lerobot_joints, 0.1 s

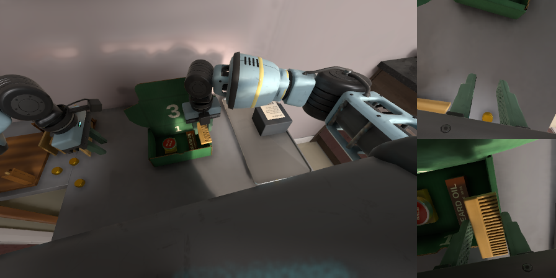R joints 98 24 -85 93 77 -90 68, 501 -84 908, 2 0 -100, 2 -100 1, 39. L joints 102 53 -85 108 87 -81 -36, 485 241 946, 5 -14 -99, -100 -2 -5, 29. Torso joints 451. Base. Head -14 56. Camera 156 -18 1354, 55 -14 -83, -25 -97 0
{"right_j1.pos": 98.4, "right_j2.pos": 23.8, "right_j3.pos": -85.1, "right_j4.pos": 93.2, "right_j5.pos": 77.1, "right_j6.pos": -90.2, "right_j7.pos": 67.8, "right_grip.pos": 36, "left_j1.pos": 102.4, "left_j2.pos": 53.5, "left_j3.pos": -85.0, "left_j4.pos": 107.6, "left_j5.pos": 86.8, "left_j6.pos": -81.0, "left_j7.pos": -35.5, "left_grip.pos": 27, "t1.pos": 451.3, "forward.pos": 0.0, "left.pos": 0.0, "turn_left.pos": 0.0, "pan.pos": -14.4, "tilt.pos": 55.6}

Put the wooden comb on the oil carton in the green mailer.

{"right_j1.pos": 98.7, "right_j2.pos": 16.8, "right_j3.pos": -85.2, "right_j4.pos": 86.3, "right_j5.pos": 76.5, "right_j6.pos": -89.6, "right_j7.pos": 69.8, "right_grip.pos": 33, "left_j1.pos": 102.4, "left_j2.pos": 53.4, "left_j3.pos": -85.0, "left_j4.pos": 107.7, "left_j5.pos": 86.8, "left_j6.pos": -81.0, "left_j7.pos": -35.4, "left_grip.pos": 27, "t1.pos": 451.2, "forward.pos": 0.0, "left.pos": 0.0, "turn_left.pos": 0.0, "pan.pos": -14.3, "tilt.pos": 55.6}
